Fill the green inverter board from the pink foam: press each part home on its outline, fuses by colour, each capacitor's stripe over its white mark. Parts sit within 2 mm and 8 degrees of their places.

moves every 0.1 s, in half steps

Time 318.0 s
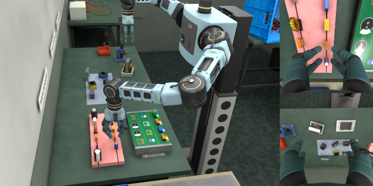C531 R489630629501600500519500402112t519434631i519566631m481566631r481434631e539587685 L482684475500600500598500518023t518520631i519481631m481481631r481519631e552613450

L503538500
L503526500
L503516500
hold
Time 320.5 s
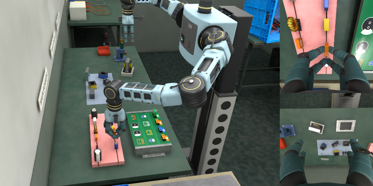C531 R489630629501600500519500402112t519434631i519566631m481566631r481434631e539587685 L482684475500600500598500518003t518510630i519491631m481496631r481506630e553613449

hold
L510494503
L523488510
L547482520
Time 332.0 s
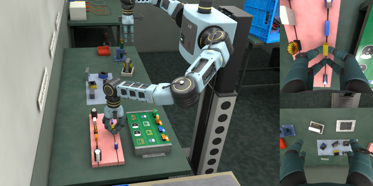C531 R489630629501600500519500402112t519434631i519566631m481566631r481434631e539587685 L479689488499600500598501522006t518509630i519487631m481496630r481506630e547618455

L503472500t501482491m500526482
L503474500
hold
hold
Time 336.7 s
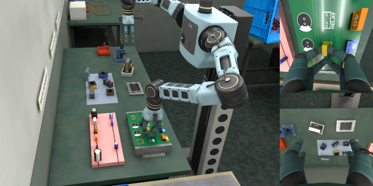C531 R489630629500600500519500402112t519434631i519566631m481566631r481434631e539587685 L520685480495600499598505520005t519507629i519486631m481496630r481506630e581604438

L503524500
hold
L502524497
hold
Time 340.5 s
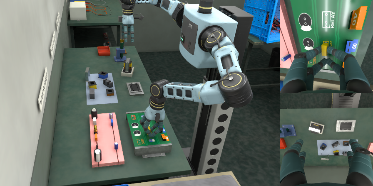C531 R489630629500600500519500402112t519434631i519566631m481566631r481434631e539587685 L521685480487599497597513519005t519507629i519485631m481496630r481506630e584603438

hold
hold
L503514500
L503516500
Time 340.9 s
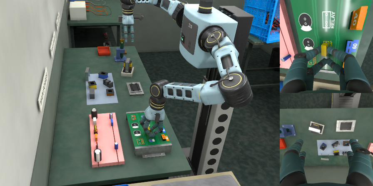C531 R489630629500600500519500402112t519434631i519566631m481566631r481434631e539587685 L520685480487599497597513519005t519506628i519485631m481496630r481506630e584603438

L503518500
L504518498t500485493i500533483
L504518498
hold
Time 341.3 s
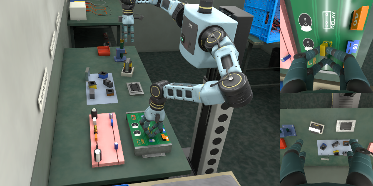C531 R489630629500600500519500402112t519434631i519566631m481566631r481434631e539587685 L520685480487599497597514519005t519505627i519483632m481496630r481506630e584603438

hold
L504514498
L504510498
L504504498
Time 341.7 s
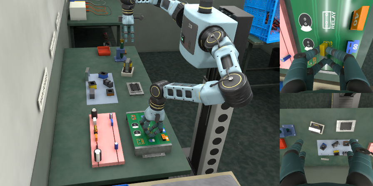C531 R489631629500600500519500402112t519434631i519566631m481566631r481434631e539587685 L520685480487599498597513519005t519504627i519483632m481496630r481506630e584603438

L504498498
L504494498
L504490498
L504488498t500484492i500533482
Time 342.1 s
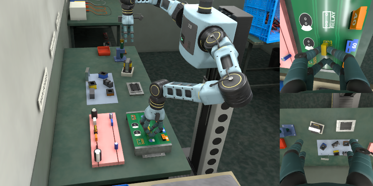C531 R489630629501600500519500402112t519434631i519566631m481566631r481434631e539587685 L520684480488599497597513519006t519506629i519485632m481496630r481506630e584603438

L503490500
L503494500
Lt500483490i500531483
hold
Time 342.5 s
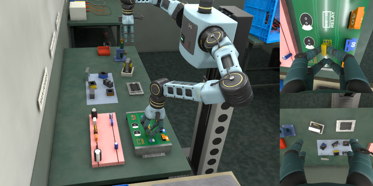C531 R489630629500600500519500402112t519434631i519566631m481566631r481434631e539587685 L521683480488599497597513519006t519507629i519485632m481496630r481506630e584602438

hold
hold
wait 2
L492494504
L478488506
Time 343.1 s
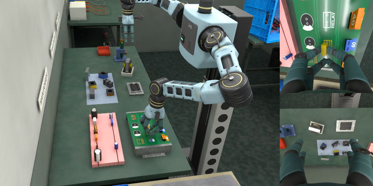C531 R489630629500600500519500402112t519434631i519566631m481566631r481434631e539587685 L520683480488599497597512519006t519506629i519485632m481496630r481506630e584602438

L449486512500500503500
L421488516499500504500
L392494524500500507500e414538521
L372500527498498509500
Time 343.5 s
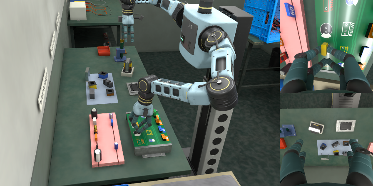C531 R489630629500600500519500402112t519434631i519566631m481566631r481434631e539587685 L505681483486599497597515519006t519506629i519485632m481496630r481506630e574607440

L371510529500500510500
L384518526498500509500
L407526521498500509500
L431530516
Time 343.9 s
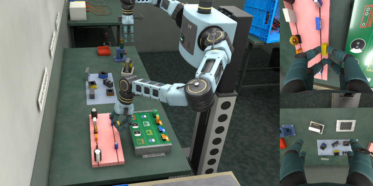C531 R489630629500600500519500402112t519434631i519566631m481566631r481434631e539587685 L485685488482598496596519519006t519506629i519485632m481496630r481506630e558614447

L458530509t500482490i500531484
L479526504
hold
L500506500500500503500
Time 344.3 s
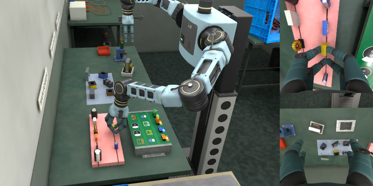C531 R489630629500600500519500402112t519434631i519566631m481566631r481434631e539587685 L480689488481598496596520519006t519506629i519485632m481496630r481506630e554617450

hold
hold
hold
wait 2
L503502500500500503500
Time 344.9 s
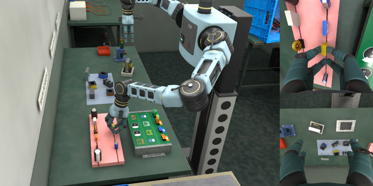C531 R489630629501600500519500402112t519434631i519566631m481566631r481434631e539587685 L480689489480598496596520519006t519506629i519485632m481496630r481506630e554617450

L501504498499500504500
L501506498
L501506498t500481489i500530485
L503506500
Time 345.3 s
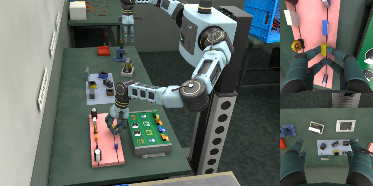C531 R489630629501600500519500402112t519434631i519566631m481566631r481434631e539587685 L480690488478597496596522519006t519506629i519484632m481496630r481506630e555617450

L503506500
L503508500
hold
hold
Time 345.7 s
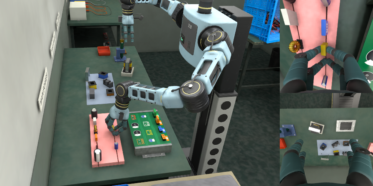C531 R489630629501600500519500402112t519434631i519566631m481566631r481434631e539587685 L480691488478598496596522519006t519506629i519484632m481496630r481506630e555618450

hold
L502500501
L502502501
hold
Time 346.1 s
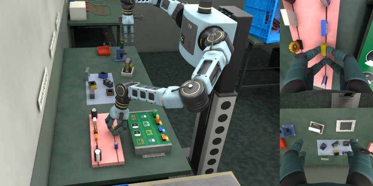C531 R489630629501600500519500402112t519434631i519566631m481566631r481434631e539587685 L480691488478598496596522519006t519506629i519484632m481496630r481506630e554618450

L503502500
hold
hold
Lt500490495i500517494m500514492r500486493
Lt500501500i500501500m500500501r500501500
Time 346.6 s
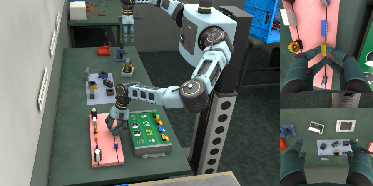C531 R489630629501600500519500402112t519434631i519566631m481566631r481434631e539587685 L481691489478597496596522519006t519506629i519483632m481496630r481506630e555618450

Lt500502500i500498500m500498500r500502500
Lt500504500i500496499m500496500r500504500
L501502498t500511501i500491499m500486499r500512500
Lt500515502i500492499r500513501
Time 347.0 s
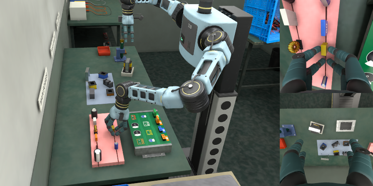C531 R489630629501600500519500402112t519434631i519566631m481566631r481434631e539587685 L480691488478597496596522519019t519512629i519478632m481488631r481510630e555618450

Lt500510502i500498499m500489500r500515501
Lt500509502i500502499m500494500r500514501
Lt500508502r500512501
Lt500508502i500503500r500511502
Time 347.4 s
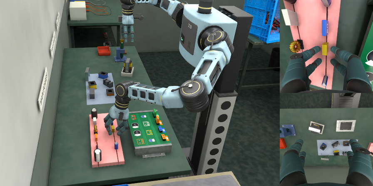C531 R489631629501600500519500402112t519434631i519566631m481566631r481434631e539587685 L480691488478597496596522519025t519518630i519478631m481480631r481520629e554618450

Lt500508502r500510502
Lt500508502
Lt500508502r500509502
Lt499509503r500509503
hold
Lr500508503
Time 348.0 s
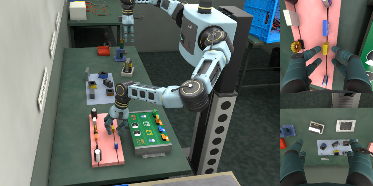C531 R489631629500600500519500402112t519434631i519566631m481566631r481434631e539587685 L480690488478597496596522519026t518521631i519479631m481479631r481522631e554618450

L503508500502500491500t500508502
L497506498505500474500
L494502498508502463500r500507502
L496496499507502468500r500506502
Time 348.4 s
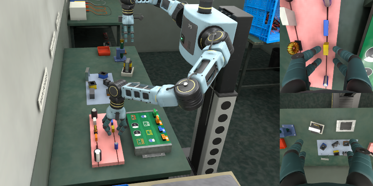C531 R489631629500600500519500402112t519434631i519566631m481566631r481434631e539587685 L479691488493600499598507519031t518526632i519479631m481479631r481527633e550618453

L497492500504502478500r500498500
L500488500t500496499r500494499
L503490500t500494498r500493498
Lt500494498
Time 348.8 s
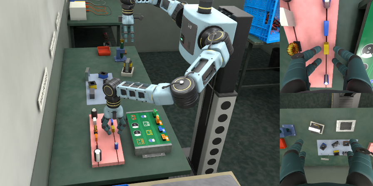C531 R489630629500600500519500402112t519434631i519566631m481566631r481434631e539587685 L479689488500600500598500518028t518523632i519479631m481479631r481523632e547618455

hold
hold
L501504498t500495500i500506500m500504500r500495500
L502506497
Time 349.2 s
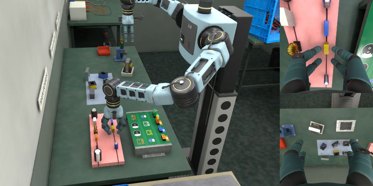C531 R489630629501600500519500402112t519434631i519566631m481566631r481434631e539587685 L479690488500600500598500518022t518520631i519481631m481481631r481520631e547617455

L502506497m500504500r500495500
L502504497t500495500i500506500m500504500r500495500
Lt500495500i500506500m500504500r500495500
Lt500495500i500506500m500504500r500495500
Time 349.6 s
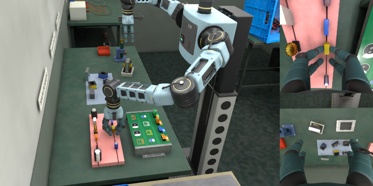C531 R489630629501600500519500402112t519434631i519566631m481566631r481434631e539587685 L479691488500600500598500518010t518514631i519488631m481485631r481514631e547618455

Lt500495500i500506500m500504500r500495500
Lt500501500i500501499m500504500r500495500
Lt500501500m500504500r500495500
Lm500504501r500495500
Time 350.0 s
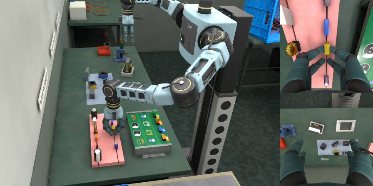C531 R489630629501600500519500402112t519434631i519566631m481566631r481434631e539587685 L479690488500600500598500518011t518515631i519488631m481490631r481508631e547618455

Lm500504501r500495500
Lm500505500
L503496500t500496498i500505498m500505498r500495498
L503492500t500488495i500516493m500515492r500485492
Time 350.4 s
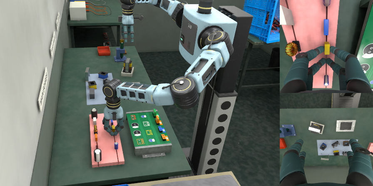C531 R489630629501600500519500402112t519434631i519566631m481566631r481434631e539587685 L479690488500600500598500518009t518514631i519488631m481493631r481506631e547618455

L503482500t500482491i500526486m500525484r500475484
L503474500t500481491i500529483m500527482r500473481
L501472498
L501476498
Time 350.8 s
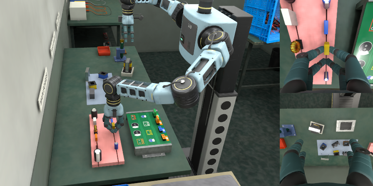C531 R489630629501600500519500402112t519434631i519566631m481566631r481434631e539587685 L479686488500600500598500518006t518512630i519490631m481494630r481504630e547616454

L501484498
hold
hold
hold
L511492498
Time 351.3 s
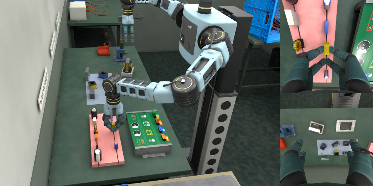C531 R489630629501600500519500402112t519434631i519566631m481566631r481434631e539587685 L479685488500600500598500518006t518512630i519490631m481494630r481504630e547616454

L525486496
L552482491501500498500
L576482485
L606484479
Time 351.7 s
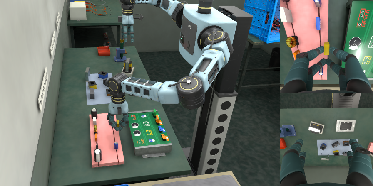C531 R489631629501600500519500402112t519434631i519566631m481566631r481434631e539587685 L487682486500600500598500518006t518512630i519490631m481494630r481504630e553614449

L626488474
L629492474
L620496477501500496500
L599500481
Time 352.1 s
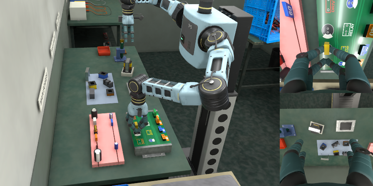C531 R489630629501600500519500402112t519434631i519566631m481566631r481434631e539587685 L508681482500600500598500518006t518512630i519490631m481494630r481504630e570608441

L578506486
L554510491
L535510494
L518506496
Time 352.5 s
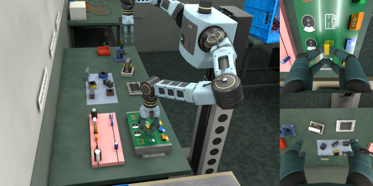C531 R489630629501600500519500402112t519434631i519566631m481566631r481434631e539587685 L519682480501600500598499518006t518512630i519490631m481494630r481504630e578605438

hold
L503500500
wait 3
Lt500483492i500529482
hold
hold
L503502500
L503506500500498503500
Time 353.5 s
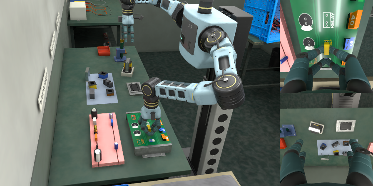C531 R489630629501600500519500402112t519434631i519566631m481566631r481434631e539587685 L520683480502600500598498518006t518512630i519490630m481494630r481504630e579605438

L503510500
L501510498
L501510498499500502500
L503510500
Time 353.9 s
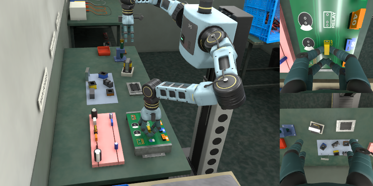C531 R489630629500600500519500402112t519434631i519566631m481566631r481434631e539587685 L519684480500600501598500519006t518512630i519490630m481494630r481504630e579605438

L503510500
L503510500
hold
L503510500
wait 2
L503514500
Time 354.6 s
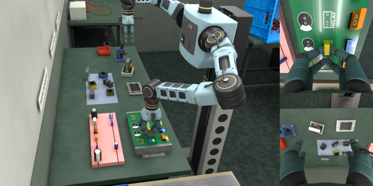C531 R489630629500600500519500402112t519434631i519566631m481566631r481434631e539587685 L519684480500600501598500519005t518512630i519490630m481494630r481504630e579605438

L503518500
L503522500
L503524500t500482491i500527484
L503524500
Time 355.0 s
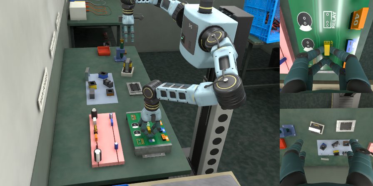C531 R489630629500600500519500402112t519434631i519566631m481566631r481434631e539587685 L519685480499600501598501519005t518512629i519490630m481494630r481504630e579605438

L503524500
L503524500
L503522500
L501510498
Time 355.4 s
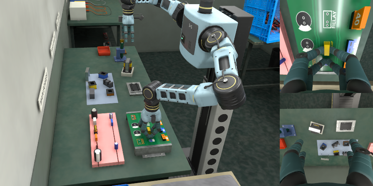C531 R489630629500600500519500402112t519434631i519566631m481566631r481434631e539587685 L520686480499600501598501519005t518511629i519490629m481494630r481504630e579606438

L501502498
L503500500
hold
hold
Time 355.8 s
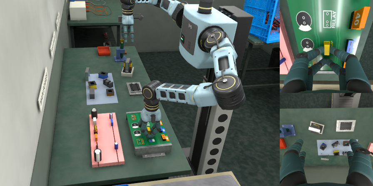C531 R489630629501600500519500402112t519434631i519566631m481566631r481434631e539587685 L520686480500600500598500519006t518512629i519490630m481494630r481504630e579605438

hold
L503500500
L501498498
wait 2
L503498500t500486494i500521489m500520488r500480488
Lt500495498i500508497m500507496r500493496
Lt500501500i500499500m500499500r500501500
Lt500503500i500497500m500497500r500503500
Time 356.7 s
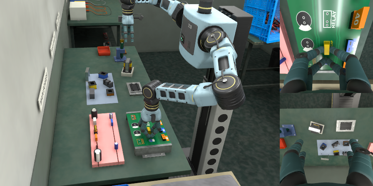C531 R489630629501600500519500402112t519434631i519566631m481566631r481434631e539587685 L520685480500600500598500519009t518513630i519488630m481492631r481506631e579605438

Lt500504500i500496500m500496500r500504500
hold
Lt500501500
Li500498500m500493500r500509500
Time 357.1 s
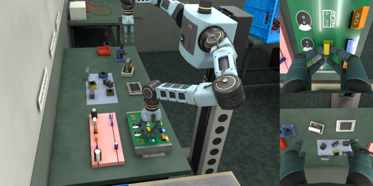C531 R489630629500600500519500402112t519434631i519566631m481566631r481434631e539587685 L520685480500600500598500519015t518516630i519485630m481489630r481509630e579605438

Lt500500501i500498500
Lt500501501i500498500
Lm500497500r500504500
Lt500501501i500498501
hold
